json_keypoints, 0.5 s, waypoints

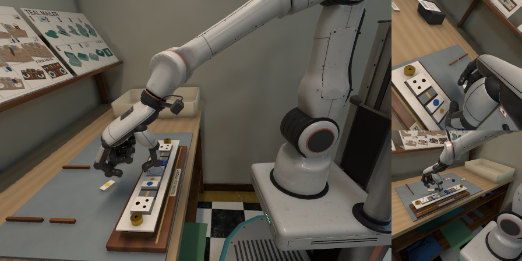R 550 74 90, 1 0 -100, 97 26 1, 28, tips 23 32 154, 24 102 156, 9 62 105, -14 57 93, -30 55 85. Base. Camera 371 519 429, 1 -90 -45, -100 2 -6
{"arm": {"points": [548.3, 73.8, 209.5, 527.0, 67.5, 89.2, 573.2, 80.0, 89.9], "thumb": [23.2, 32.3, 154.2], "index": [23.7, 101.5, 156.3], "middle": [8.7, 61.6, 105.0], "ring": [-14.2, 57.5, 93.3], "little": [-30.0, 55.5, 84.9]}, "base": [0.0, 0.0, 0.000]}

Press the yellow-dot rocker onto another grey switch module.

{"arm": {"points": [596.7, 51.6, 209.9, 578.2, 38.3, 89.7, 617.9, 65.7, 90.2], "thumb": [23.6, 32.5, 154.2], "index": [23.7, 101.0, 156.6], "middle": [8.8, 61.5, 104.7], "ring": [-14.3, 57.4, 93.3], "little": [-29.5, 55.5, 85.0]}}
